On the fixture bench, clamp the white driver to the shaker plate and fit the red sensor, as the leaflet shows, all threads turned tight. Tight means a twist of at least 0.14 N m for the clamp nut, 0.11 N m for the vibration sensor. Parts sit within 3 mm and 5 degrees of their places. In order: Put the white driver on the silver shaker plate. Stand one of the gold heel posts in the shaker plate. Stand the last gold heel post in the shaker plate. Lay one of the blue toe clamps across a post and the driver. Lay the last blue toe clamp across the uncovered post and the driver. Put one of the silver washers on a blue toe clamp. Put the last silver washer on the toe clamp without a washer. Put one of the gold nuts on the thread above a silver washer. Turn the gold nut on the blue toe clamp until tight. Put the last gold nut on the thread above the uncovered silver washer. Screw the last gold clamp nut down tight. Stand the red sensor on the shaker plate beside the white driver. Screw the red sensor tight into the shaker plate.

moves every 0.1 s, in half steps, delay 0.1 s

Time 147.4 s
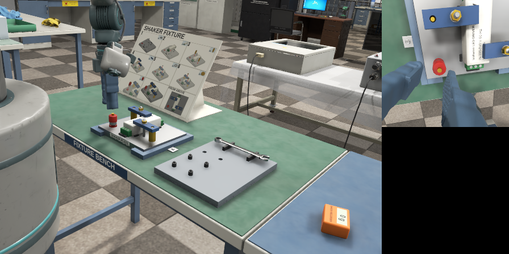C523 R449587500503600495550494414035e434438464

hold
hold
R497496498500500500500
hold
hold
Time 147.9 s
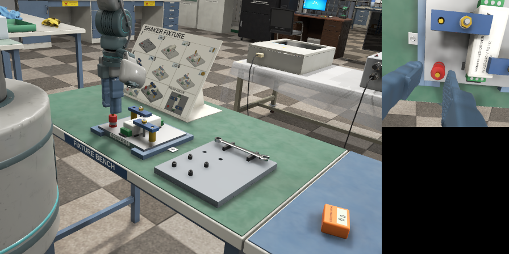C523 R450590500500600500560500420035e435439463

R501500496
R502514494
R500530493
R500538497
R497536500500500500480
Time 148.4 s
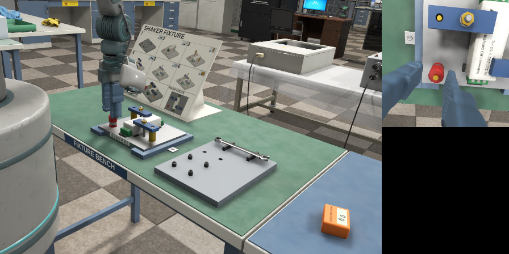C523 R450595499500600500560500420035e437443466

R497520500
hold
hold
R500496497501508498500
R496498495501548498500
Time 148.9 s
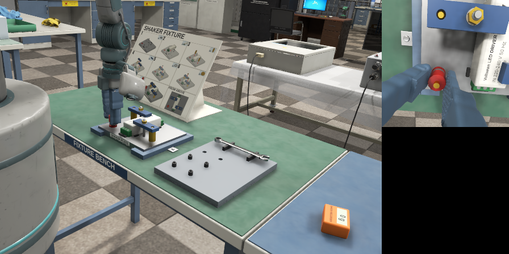C523 R450598500500600499558499419023e437445468

R490498493502594501500
R487498495502618501500
R487498496500622500500
R488498499500622500500
R488498502500624502500
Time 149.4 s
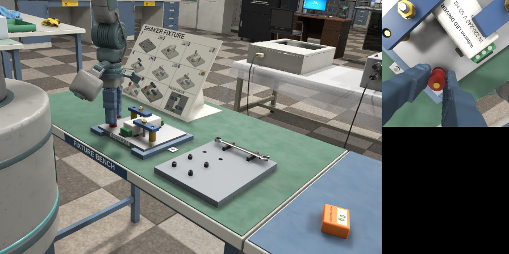C523 R447598500501600499466500406023e435445469

R489498504503624501500
R490498507503624501500
R495498509501622501500
R497498510502622501500
R499498510503622499500
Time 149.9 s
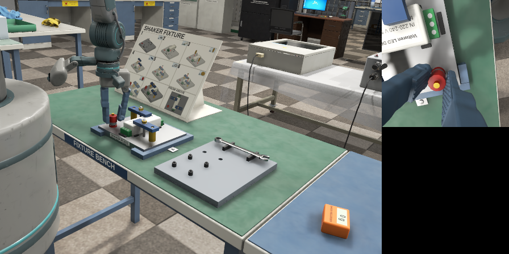C523 R445598502500600499400500500023e434445470

R503498510502622498500
R505498509502622498500
R507498508501622497500
R510498505501624497500
R510498504500616497513
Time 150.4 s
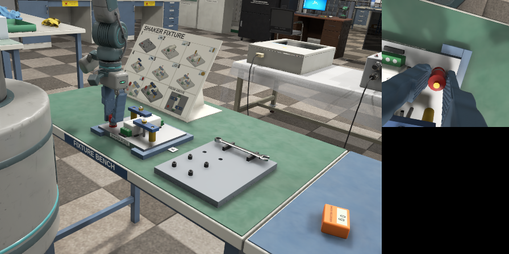C523 R447598505499600500455499590023e435446470

R507498500499574497500
hold
hold
hold
hold
